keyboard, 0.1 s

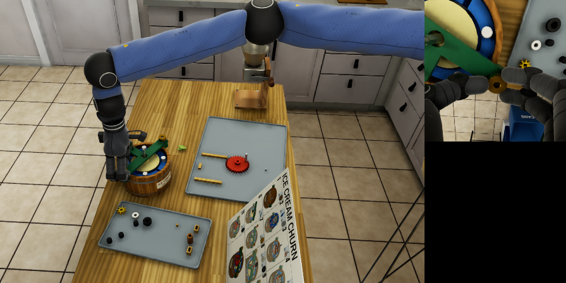R -262 832 776, -1 100 -1, -3 -1 -100, 14, tips 0 -20 158, 15 17 160, -15 17 160. Base. Camera 947, 1 67 74, 100 -1 0

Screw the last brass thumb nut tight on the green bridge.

> e11 x14
